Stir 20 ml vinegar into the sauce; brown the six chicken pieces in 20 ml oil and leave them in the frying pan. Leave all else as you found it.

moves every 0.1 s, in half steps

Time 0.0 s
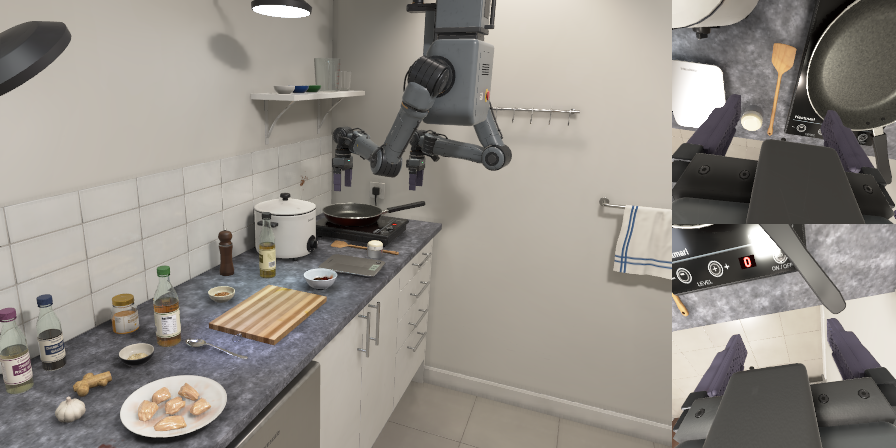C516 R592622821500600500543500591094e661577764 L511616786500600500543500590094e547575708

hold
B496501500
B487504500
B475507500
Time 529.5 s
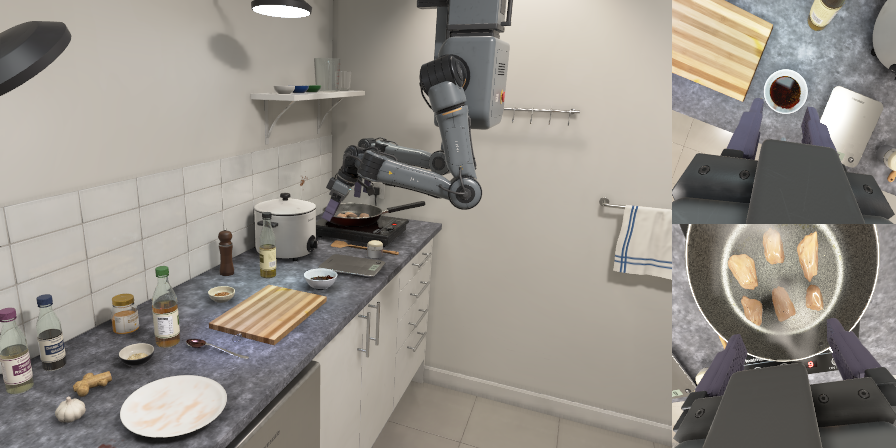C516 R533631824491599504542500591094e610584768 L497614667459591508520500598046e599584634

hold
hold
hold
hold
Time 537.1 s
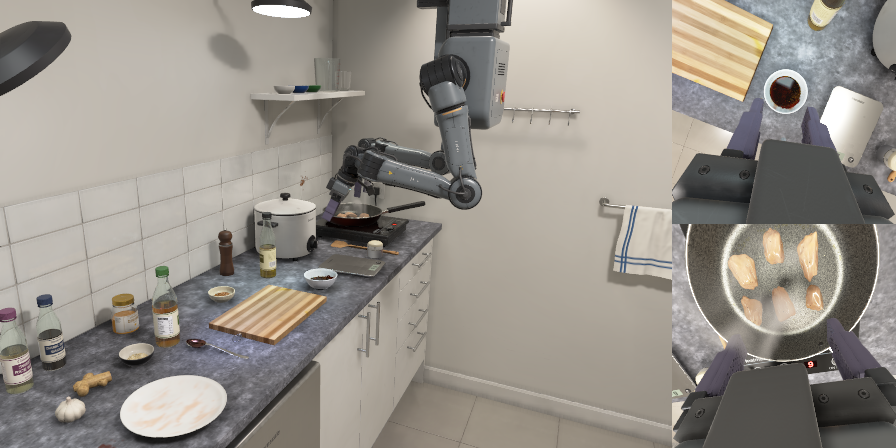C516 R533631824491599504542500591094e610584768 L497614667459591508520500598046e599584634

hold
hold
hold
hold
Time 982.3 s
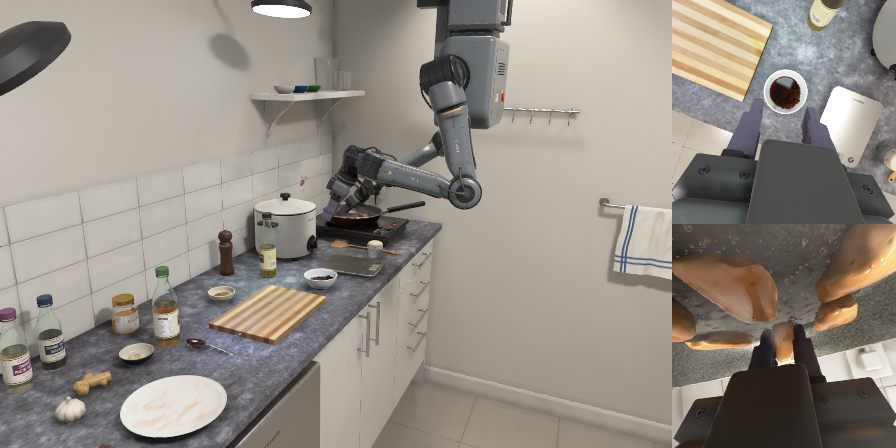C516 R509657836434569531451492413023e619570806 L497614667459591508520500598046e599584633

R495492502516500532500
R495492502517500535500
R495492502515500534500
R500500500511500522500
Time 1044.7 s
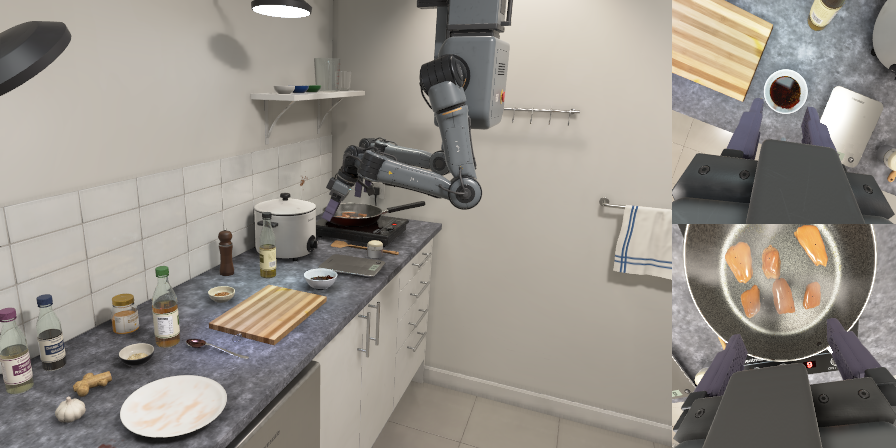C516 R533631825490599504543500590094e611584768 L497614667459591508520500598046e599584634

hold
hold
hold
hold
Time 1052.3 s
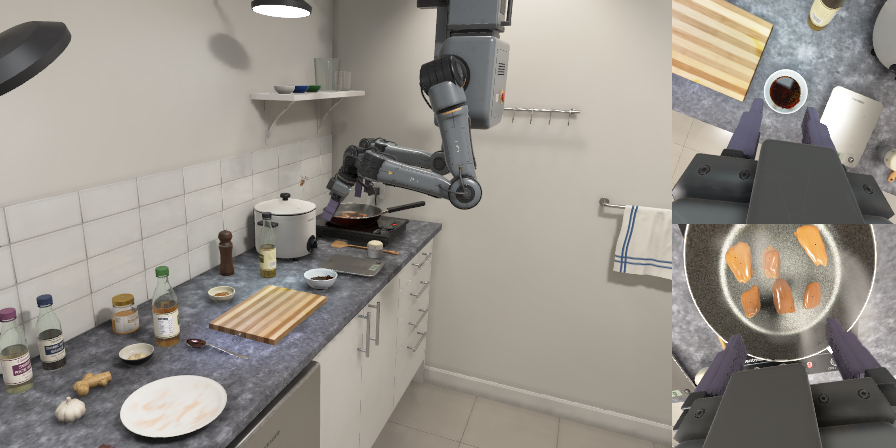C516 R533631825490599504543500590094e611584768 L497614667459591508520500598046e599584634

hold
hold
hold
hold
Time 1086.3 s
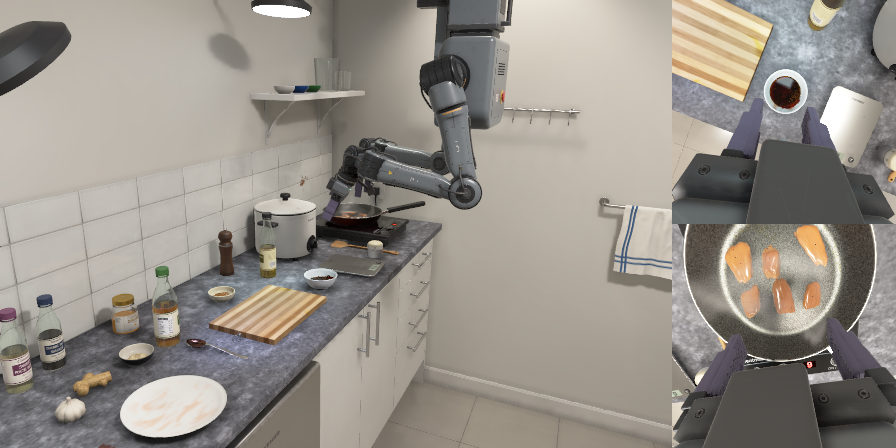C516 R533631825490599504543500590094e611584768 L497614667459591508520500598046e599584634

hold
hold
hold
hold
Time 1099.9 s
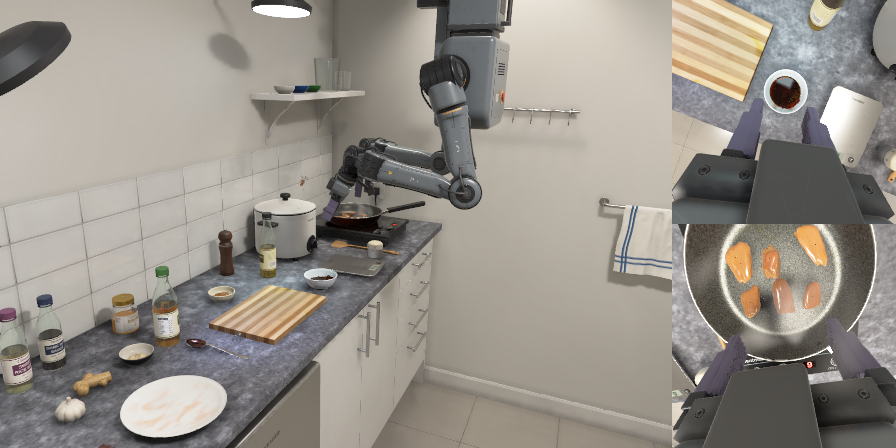C516 R533631825490599504543500590094e611584768 L497614667459591508520500598046e599584634

hold
hold
hold
hold
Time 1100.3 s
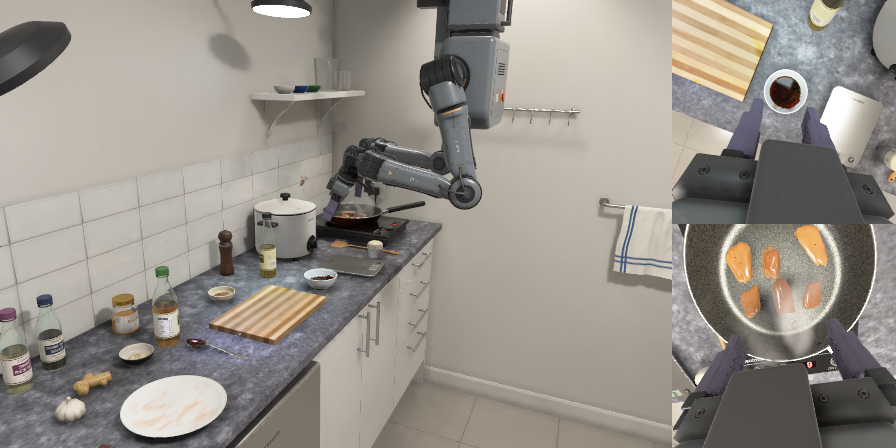C516 R533631825490599504543500590094e611584768 L497614667459591508520500598046e599584634

hold
hold
hold
hold
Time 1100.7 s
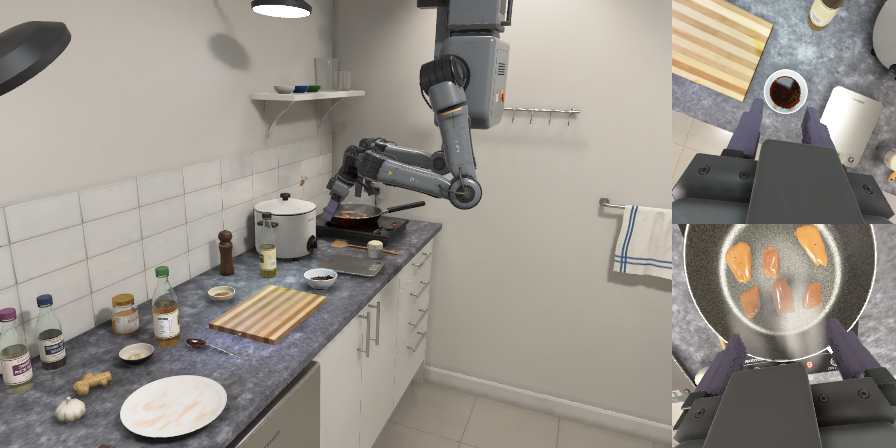C516 R533631825490599504543500590094e611584768 L497614667459591508520500598046e599584634

hold
hold
hold
hold
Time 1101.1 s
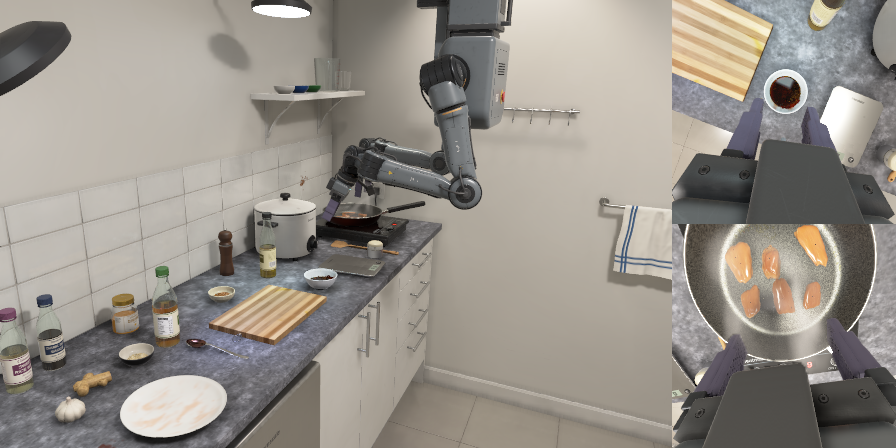C516 R533631825490599504543500590094e611584768 L497614667459591508520500598046e599584634

hold
hold
hold
hold
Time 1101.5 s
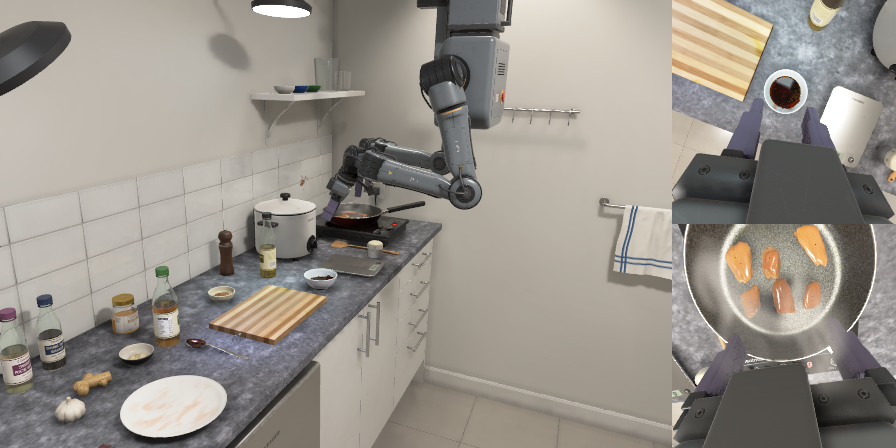C516 R533631825490599504543500590094e611584768 L497614667459591508520500598046e599584634

hold
hold
hold
hold
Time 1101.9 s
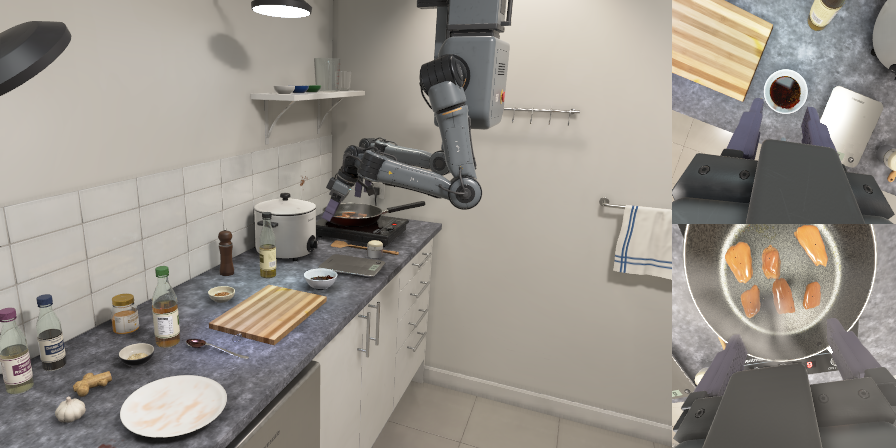C516 R533631825490599504543500590094e611584768 L497614667459591508520500598046e599584634

hold
hold
hold
hold
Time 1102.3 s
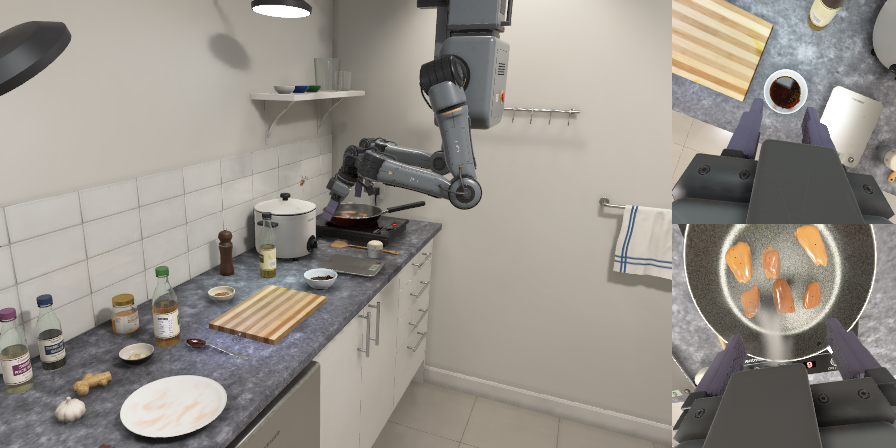C516 R533631825490599504543500590094e611584768 L497614667459591508520500598046e599584634

hold
hold
hold
hold
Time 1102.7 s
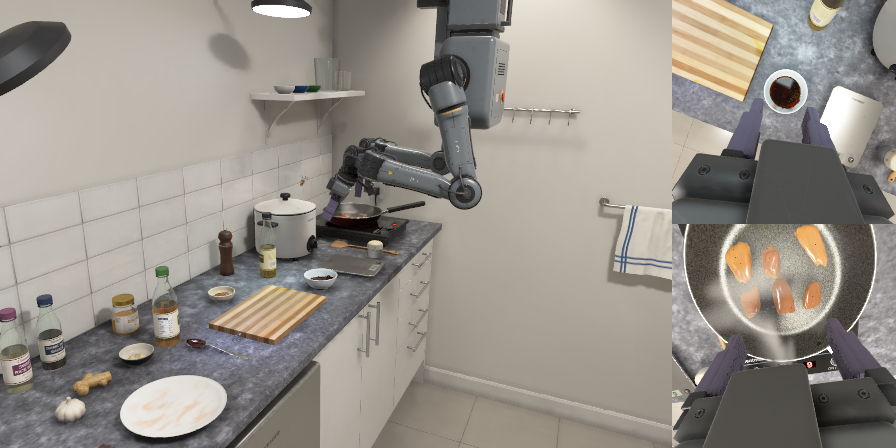C516 R533631825490599504543500590094e611584768 L497614667459591508520500598046e599584634

hold
hold
hold
hold
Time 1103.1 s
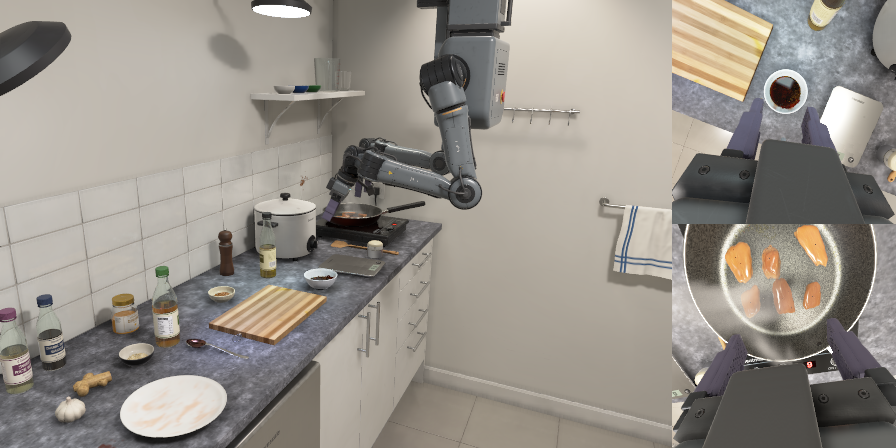C516 R533631825490599504543500590094e611584768 L497614667459591508520500598046e599584634

hold
hold
hold
hold
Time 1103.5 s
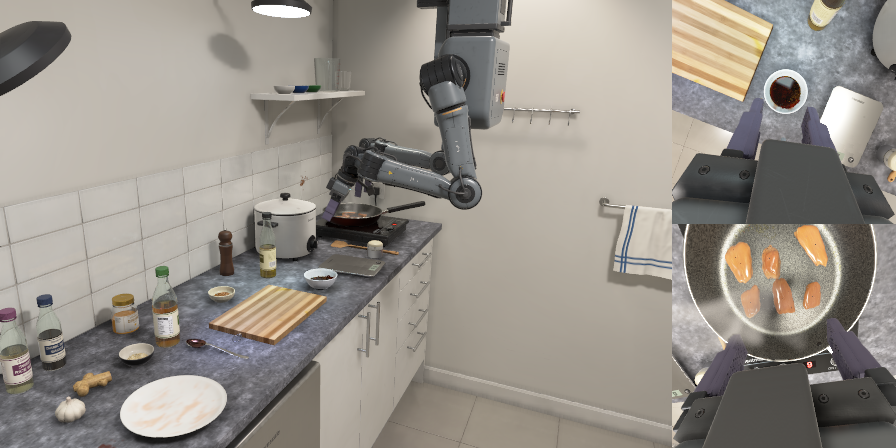C516 R533631825490599504543500590094e611584768 L497614667459591508520500598046e599584634

hold
hold
hold
hold
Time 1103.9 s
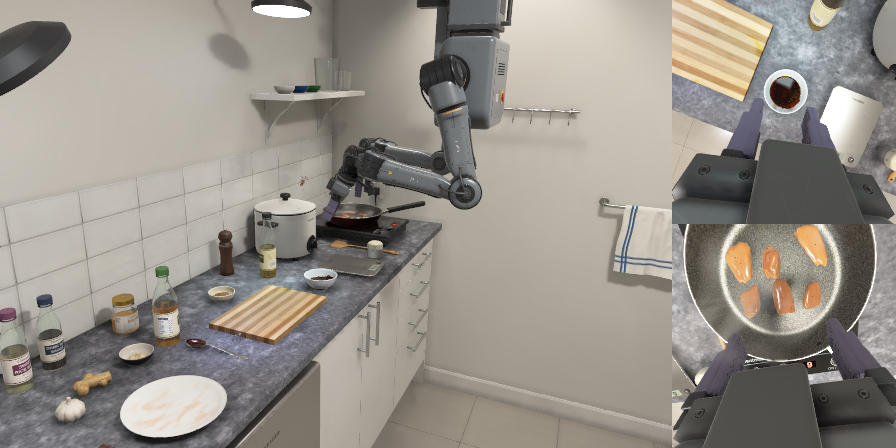C516 R533631825490599504543500590094e611584768 L497614667459591508520500598046e599584634

hold
hold
hold
hold
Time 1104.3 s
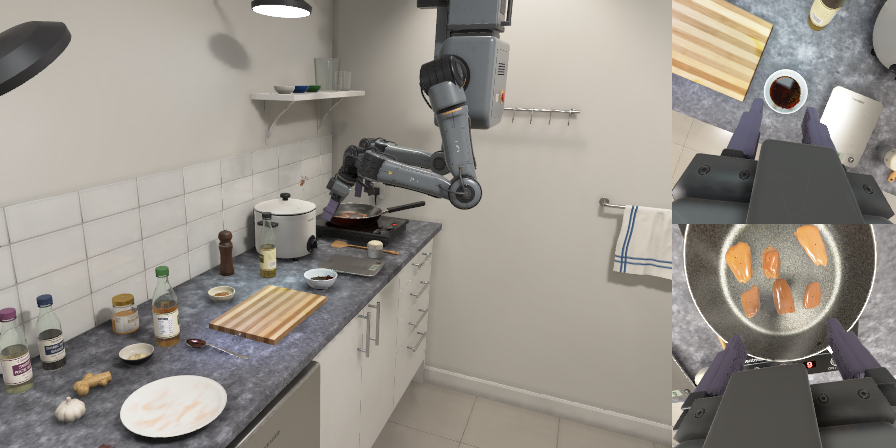C516 R533631825490599504543500590094e611584768 L497614667459591508520500598046e599584634

hold
hold
hold
hold
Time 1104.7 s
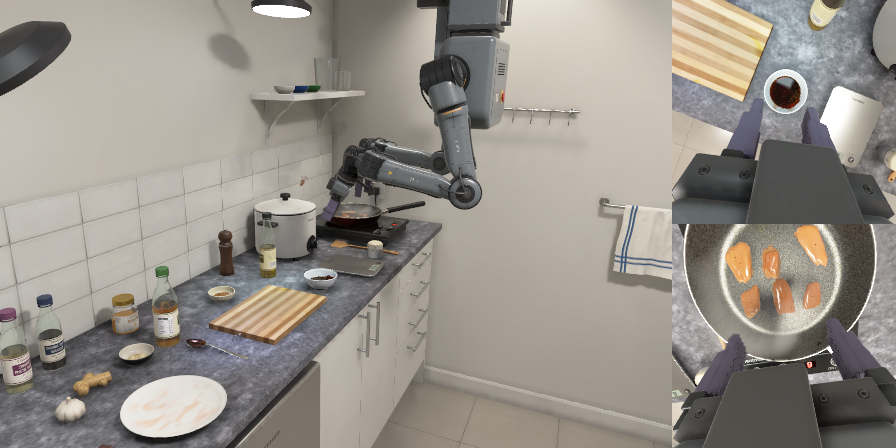C516 R533631825490599504543500590094e611584768 L497614667459591508520500598046e599584634

hold
hold
hold
hold
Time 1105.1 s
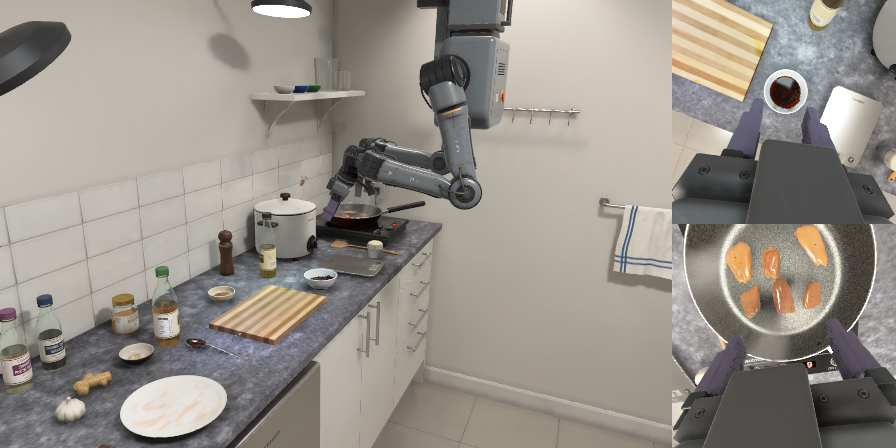C516 R533631825490599504543500590094e611584768 L497614667459591508520500598046e599584634

hold
hold
hold
hold
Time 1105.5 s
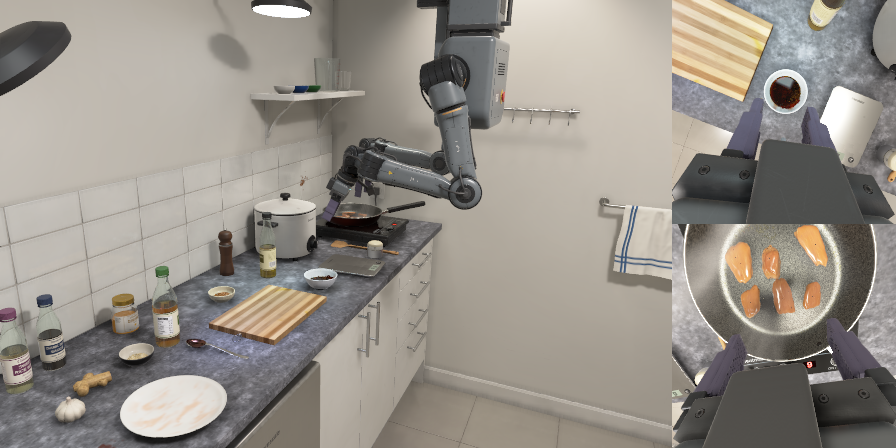C516 R533631825490599504543500590094e611584768 L497614667459591508520500598046e599584634

hold
hold
hold
hold
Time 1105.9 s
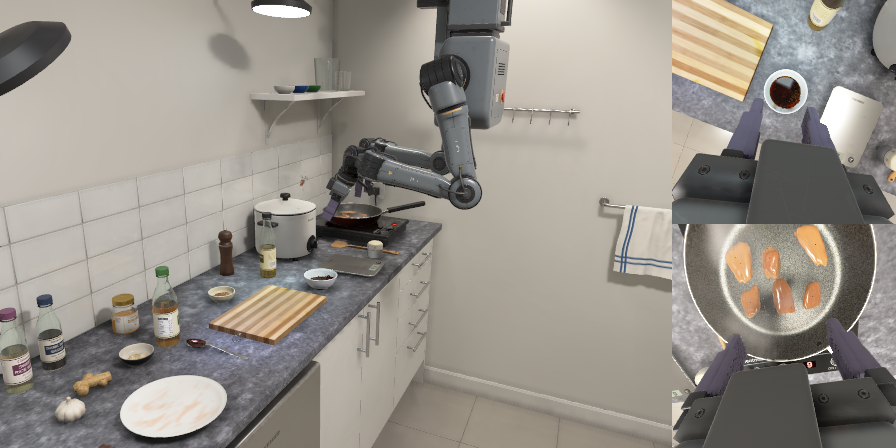C516 R533631825490599504543500590094e611584768 L497614667459591508520500598046e599584634

hold
hold
hold
hold
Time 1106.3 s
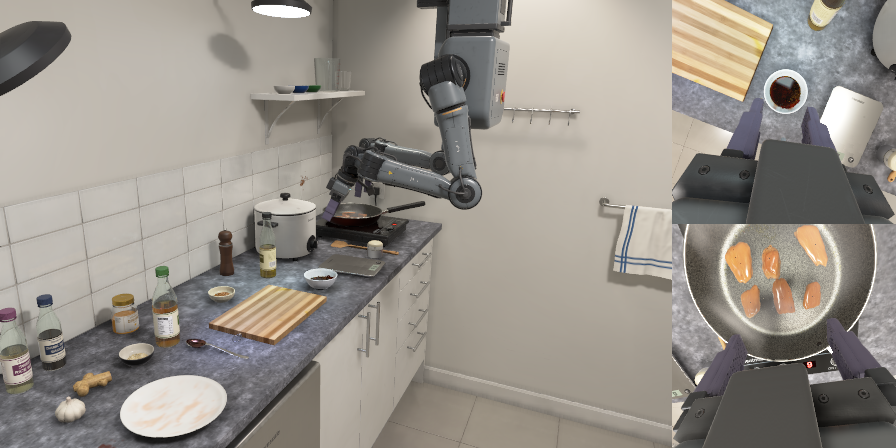C516 R533631825490599504543500590094e611584768 L497614667459591508520500598046e599584634

hold
hold
hold
hold
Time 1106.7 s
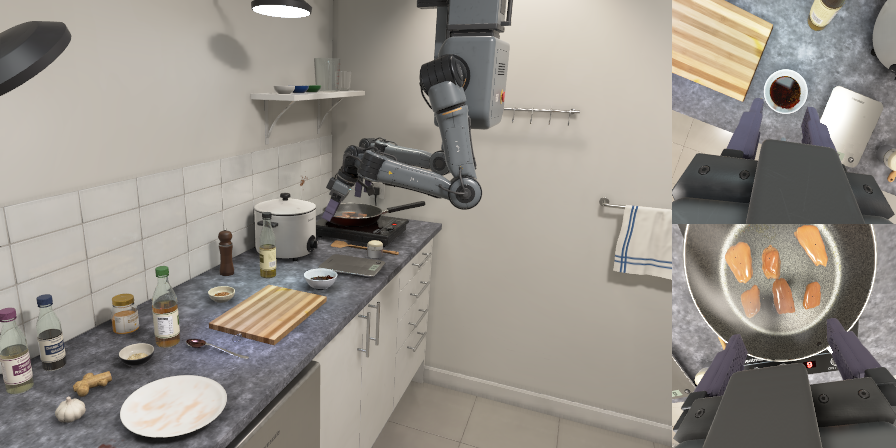C516 R533631825490599504543500590094e611584768 L497614667459591508520500598046e599584634

hold
hold
hold
hold
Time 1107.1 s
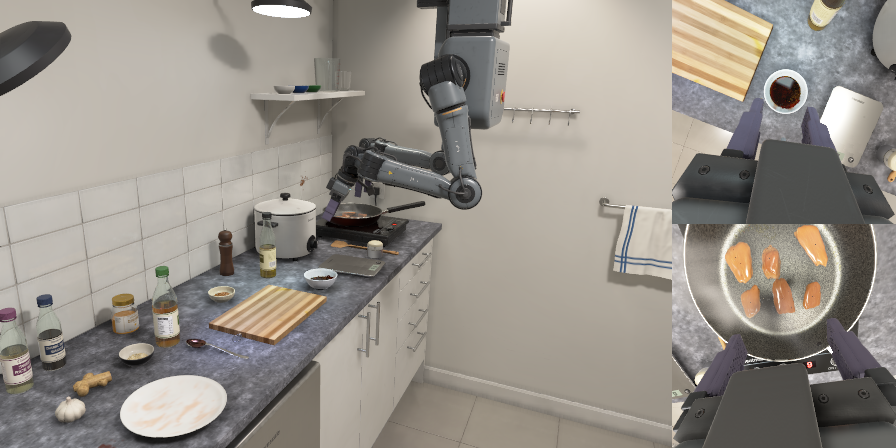C516 R533631825490599504543500590094e611584768 L497614667459591508520500598046e599584634

hold
hold
hold
hold
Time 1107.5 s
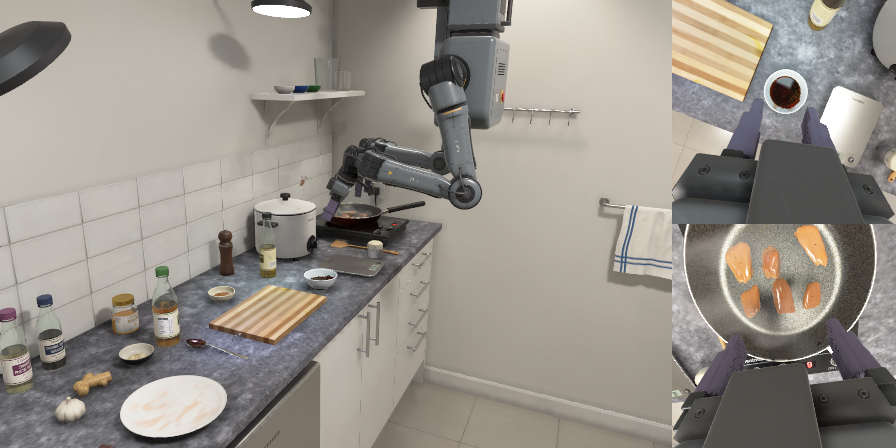C516 R533631825490599504543500590094e611584768 L497614667459591508520500598046e599584634

hold
hold
hold
hold
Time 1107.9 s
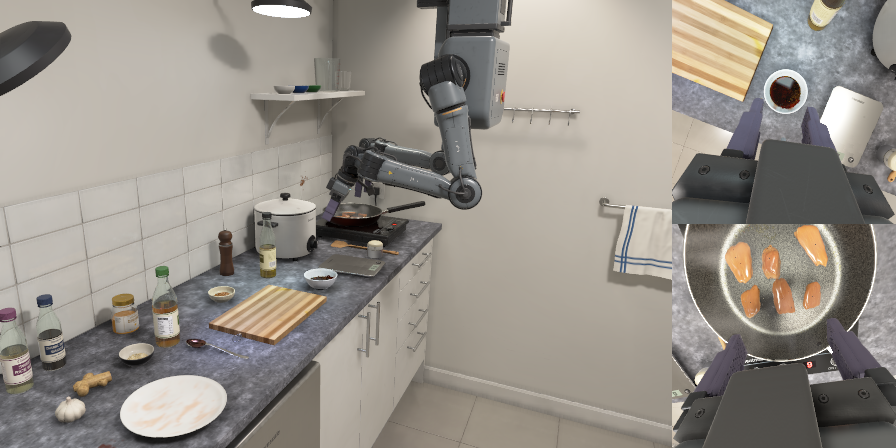C516 R533631825490599504543500590094e611584768 L497614667459591508520500598046e599584634

hold
hold
hold
hold
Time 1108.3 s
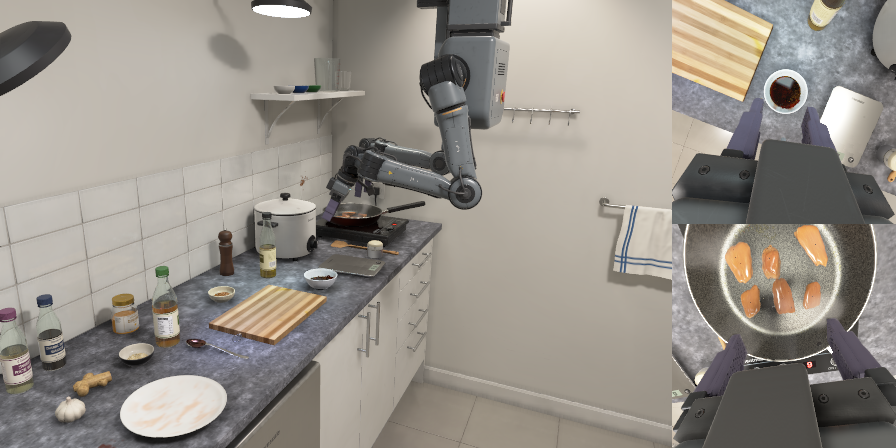C516 R533631825490599504543500590094e611584768 L497614667459591508520500598046e599584634

hold
hold
hold
hold
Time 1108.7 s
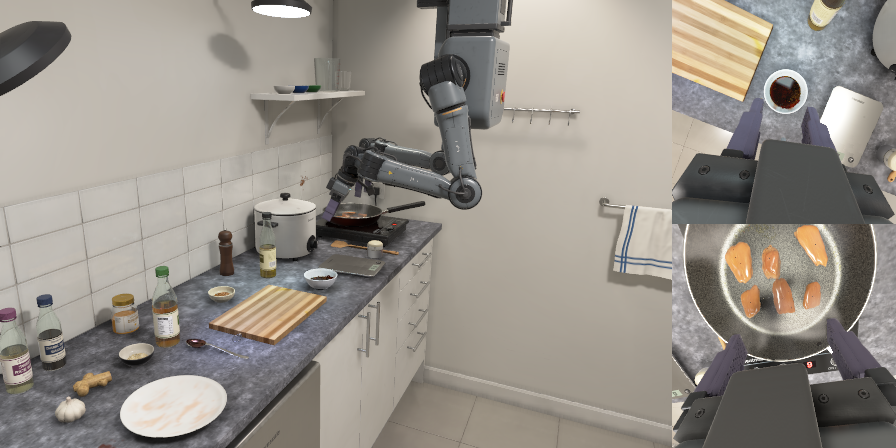C516 R533631825490599504543500590094e611584768 L497614667459591508520500598046e599584634

hold
hold
hold
hold
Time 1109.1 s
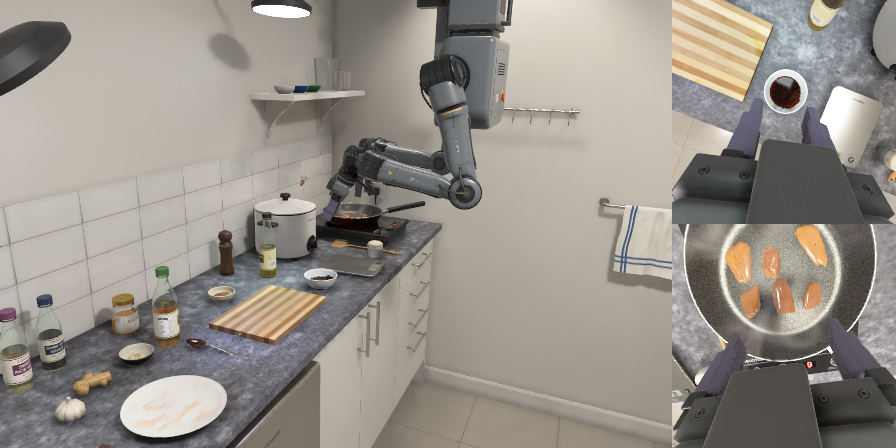C516 R533631825490599504543500590094e611584768 L497614667459591508520500598046e599584634

hold
hold
hold
hold
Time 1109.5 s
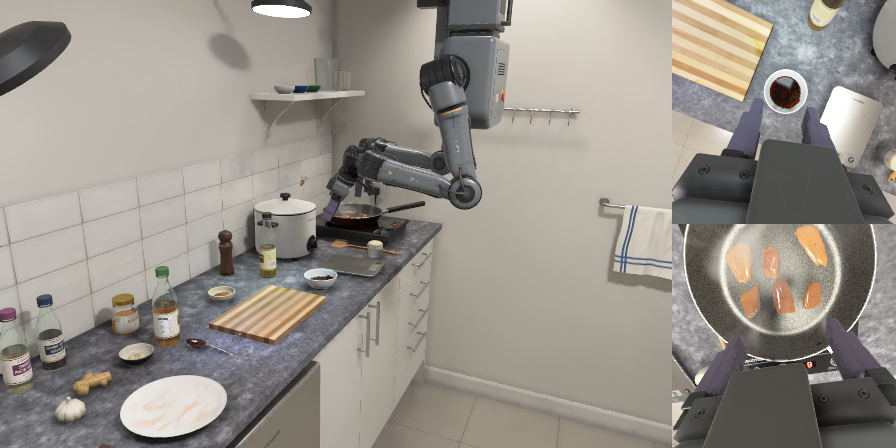C516 R533631825490599504543500590094e611584768 L497614667459591508520500598046e599584634

hold
hold
hold
hold
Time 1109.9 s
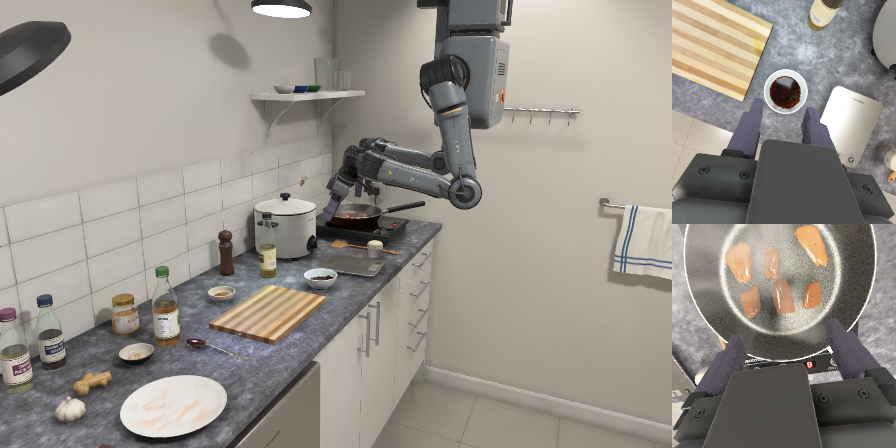C516 R533631825490599504543500590094e611584768 L497614667459591508520500598046e599584634

hold
hold
hold
hold
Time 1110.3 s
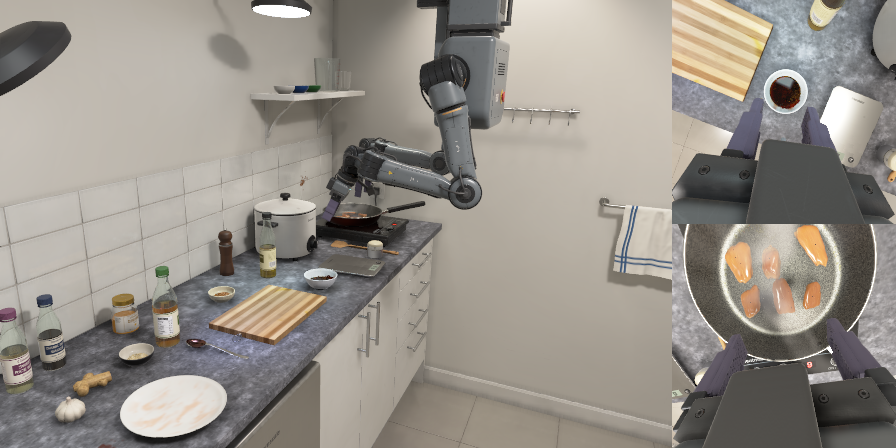C516 R533631825490599504543500590094e611584768 L497614667459591508520500598046e599584634

hold
hold
hold
hold
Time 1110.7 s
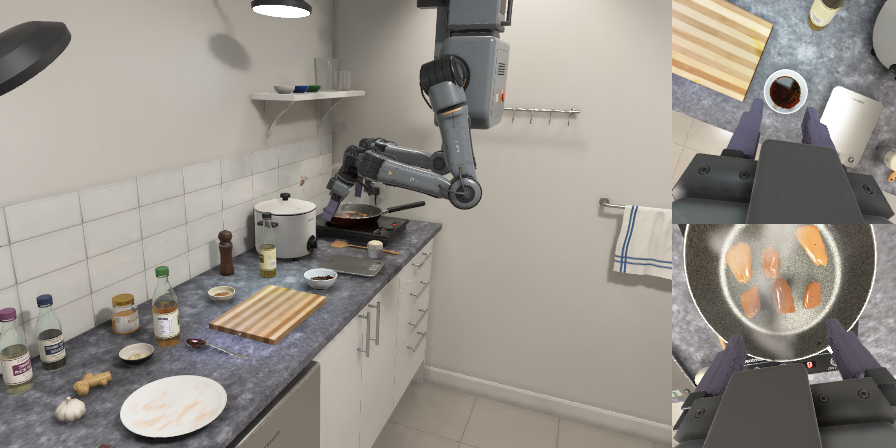C516 R533631825490599504543500590094e611584768 L497614667459591508520500598046e599584634

hold
hold
hold
hold
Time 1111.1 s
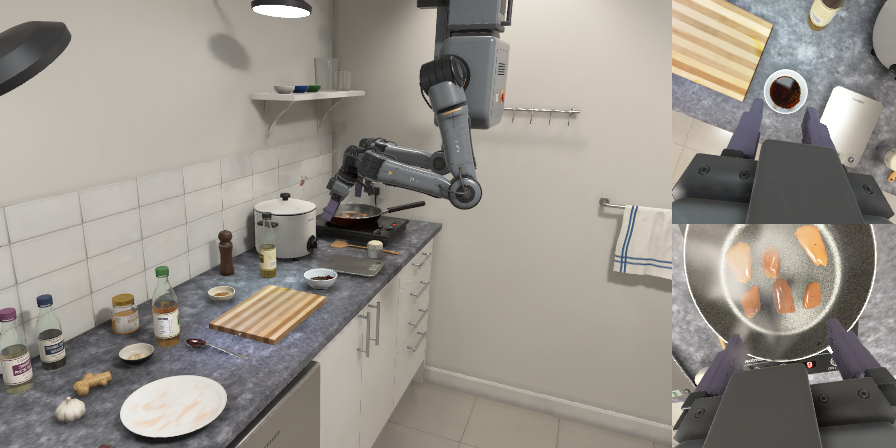C516 R533631825490599504543500590094e611584768 L497614667459591508520500598046e599584634

hold
hold
hold
hold
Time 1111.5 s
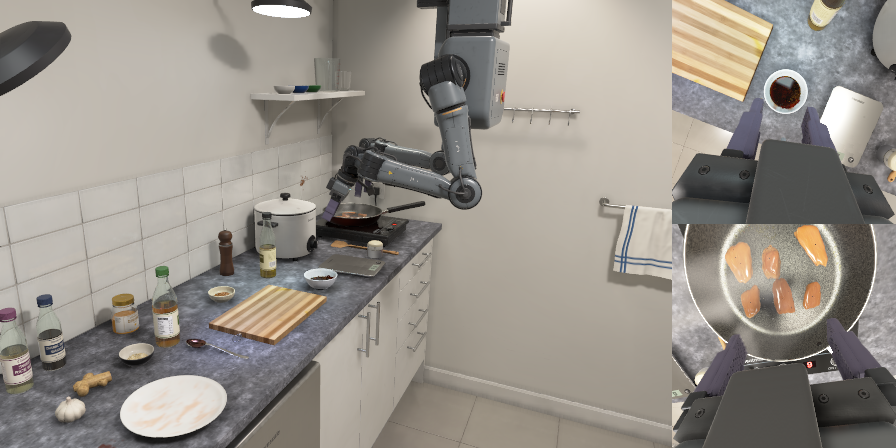C516 R533631825490599504543500590094e611584768 L497614667459591508520500598046e599584634

hold
hold
hold
hold
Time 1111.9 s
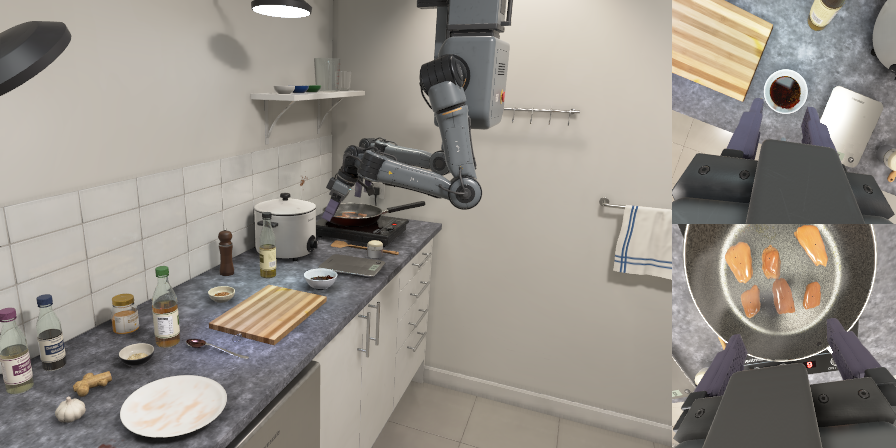C516 R533631825490599504543500590094e611584768 L497614667459591508520500598046e599584634

hold
hold
hold
hold
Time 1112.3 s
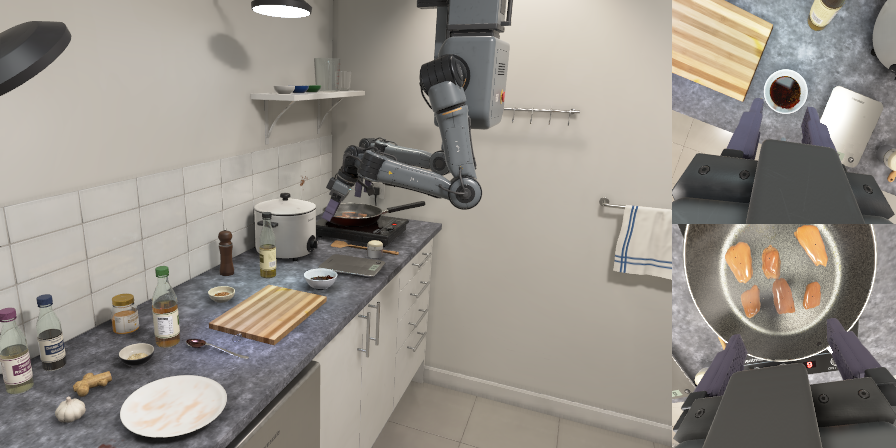C516 R533631825490599504543500590094e611584768 L497614667459591508520500598046e599584634

hold
hold
hold
hold
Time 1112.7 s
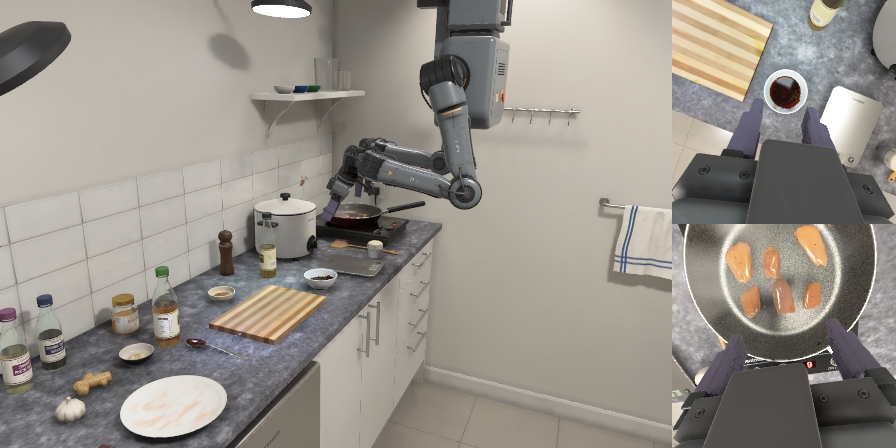C516 R533631825490599504543500590094e611584768 L497614667459591508520500598046e599584634

hold
hold
hold
hold
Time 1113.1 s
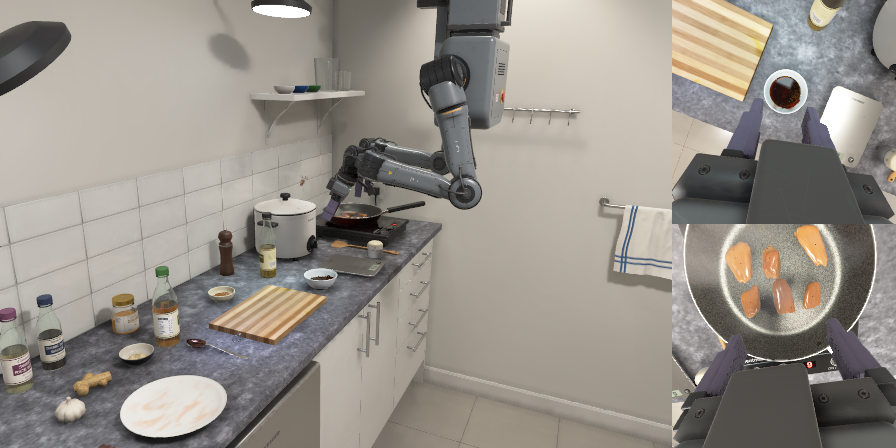C516 R533631825490599504543500590094e611584768 L497614667459591508520500598046e599584634

hold
hold
hold
hold
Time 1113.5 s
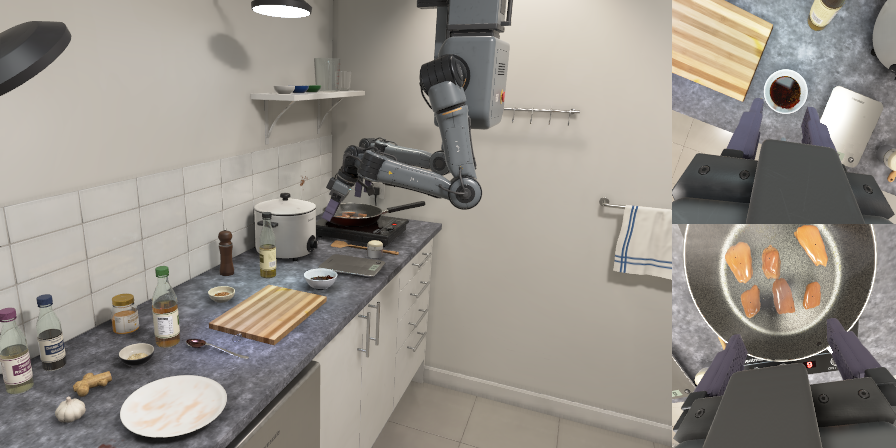C516 R533631825490599504543500590094e611584768 L497614667459591508520500598046e599584634

hold
hold
hold
hold
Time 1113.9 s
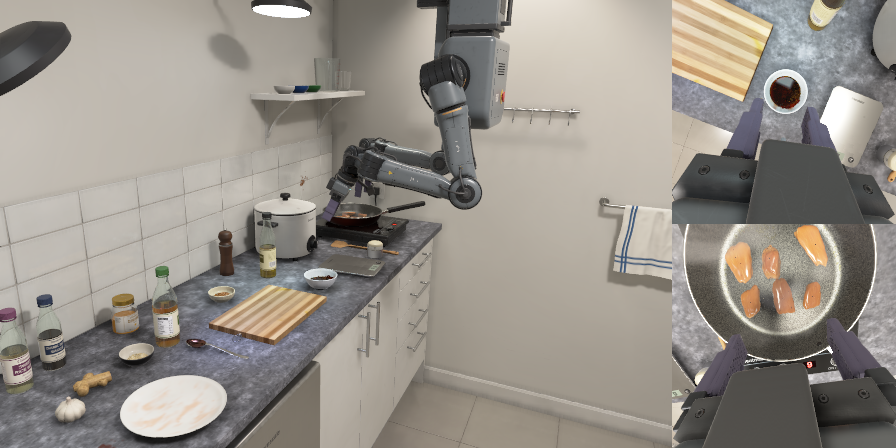C516 R533631825490599504543500590094e611584768 L497614667459591508520500598046e599584634

hold
hold
hold
hold
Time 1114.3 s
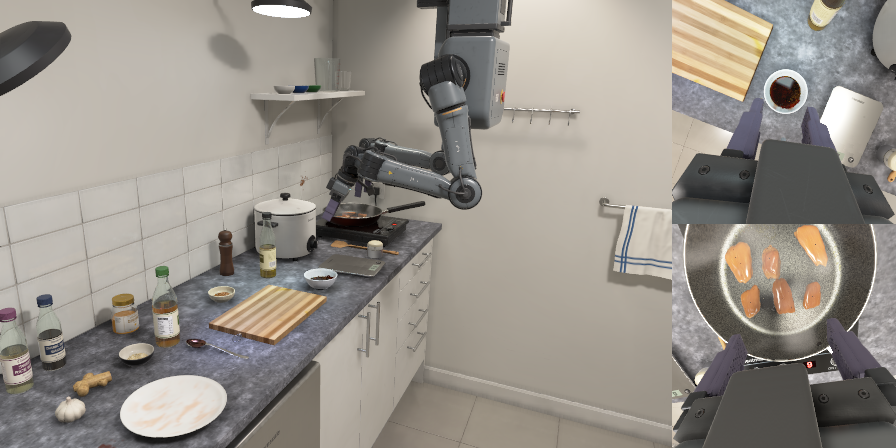C516 R533631825490599504543500590094e611584768 L497614667459591508520500598046e599584634

hold
hold
hold
hold
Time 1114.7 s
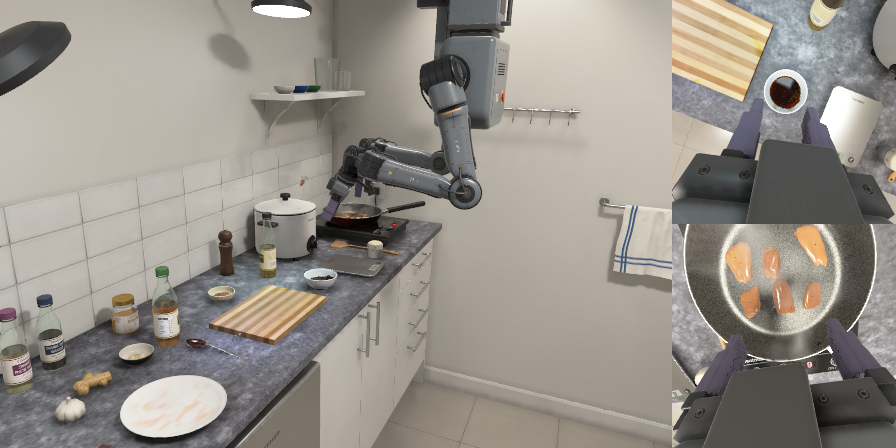C516 R533631825490599504543500590094e611584768 L497614667459591508520500598046e599584634

hold
hold
hold
hold
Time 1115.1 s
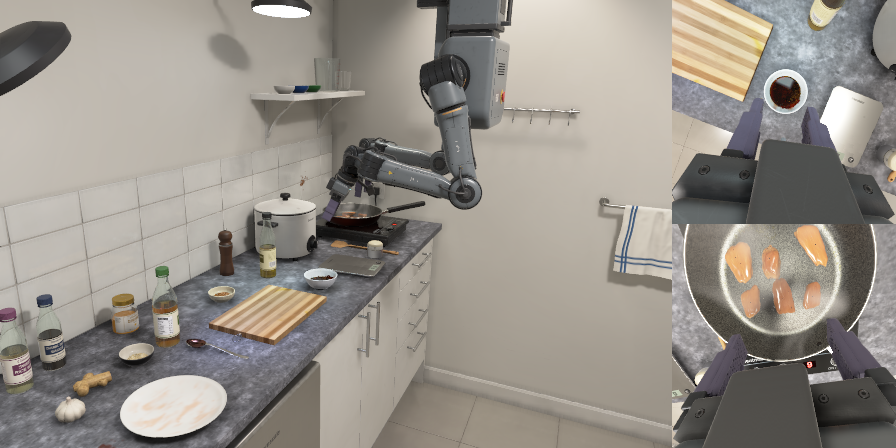C516 R533631825490599504543500590094e611584768 L497614667459591508520500598046e599584634

hold
hold
hold
hold
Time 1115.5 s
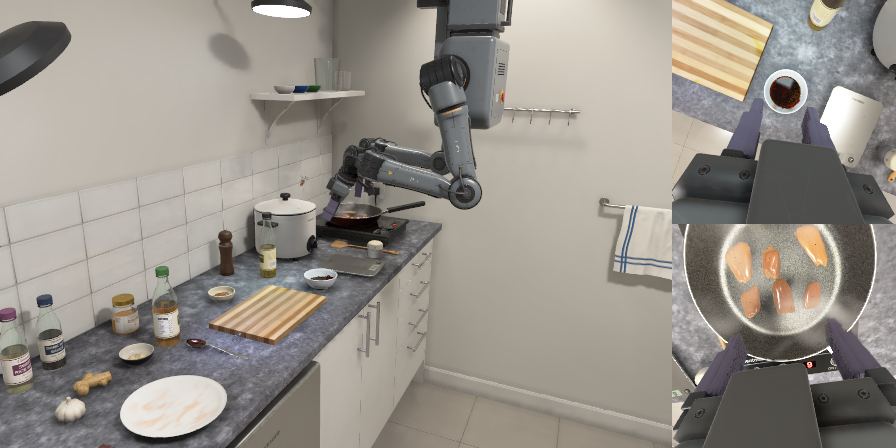C516 R533631825490599504543500590094e611584768 L497614667459591508520500598046e599584634

hold
hold
hold
hold
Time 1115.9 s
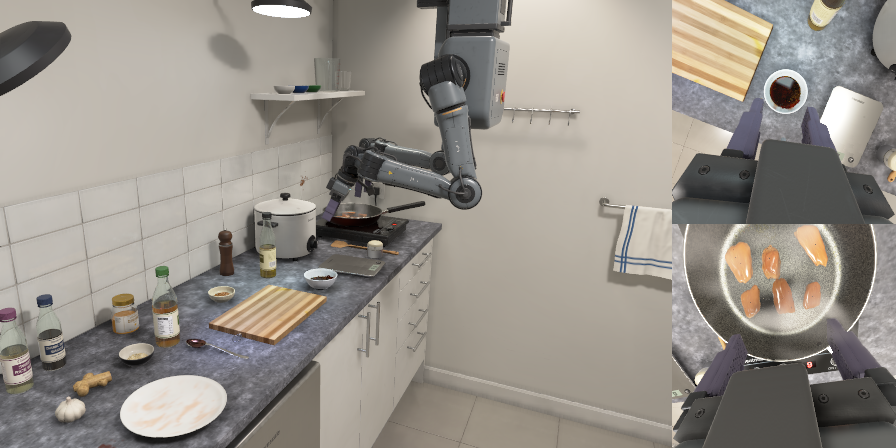C516 R533631825490599504543500590094e611584768 L497614667459591508520500598046e599584634

hold
hold
hold
hold
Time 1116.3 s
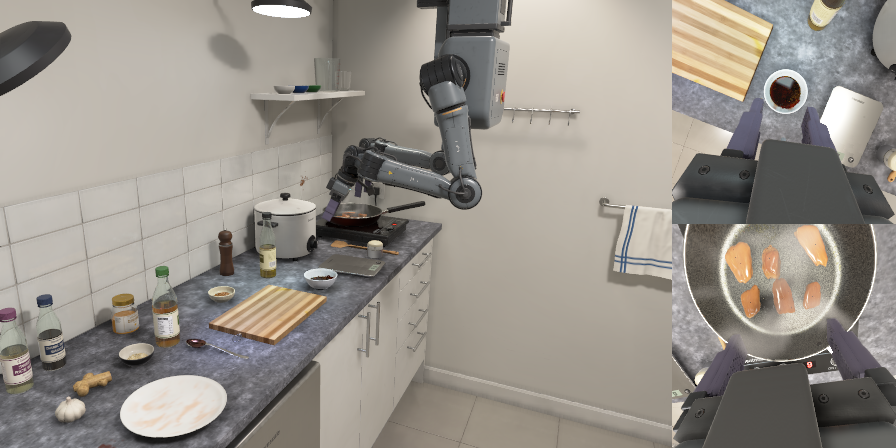C516 R533631825490599504543500590094e611584768 L497614667459591508520500598046e599584634

hold
hold
hold
hold
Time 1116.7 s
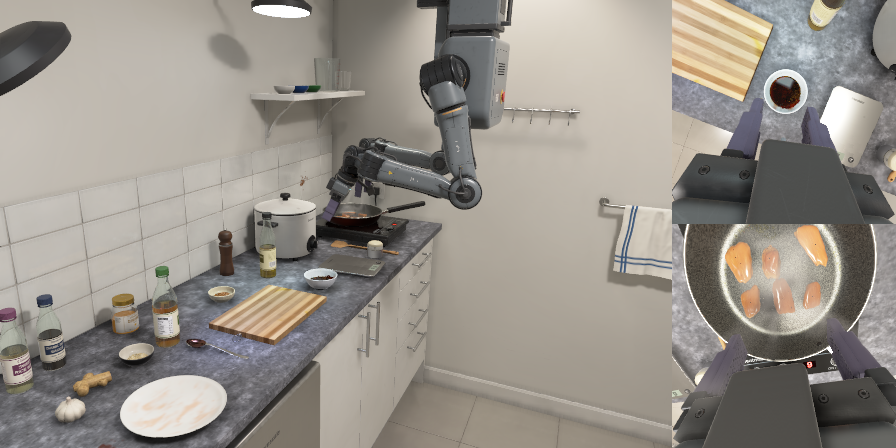C516 R533631825490599504543500590094e611584768 L497614667459591508520500598046e599584634

hold
hold
hold
hold
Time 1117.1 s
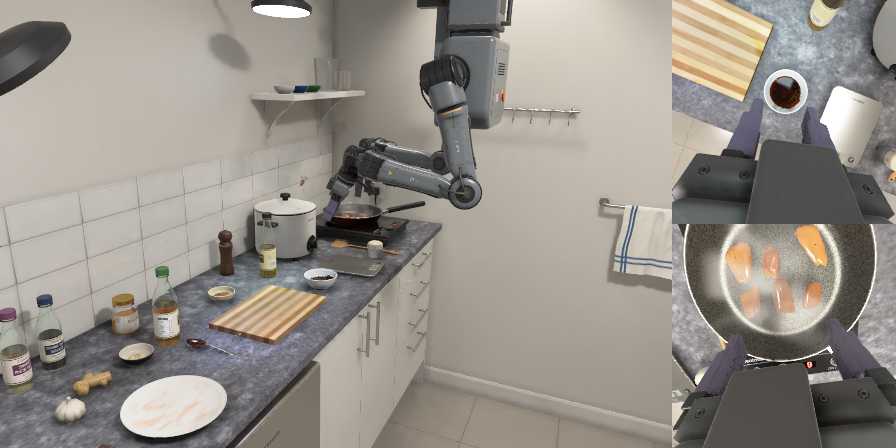C516 R533631825490599504543500590094e611584768 L497614667459591508520500598046e599584634

hold
hold
hold
hold
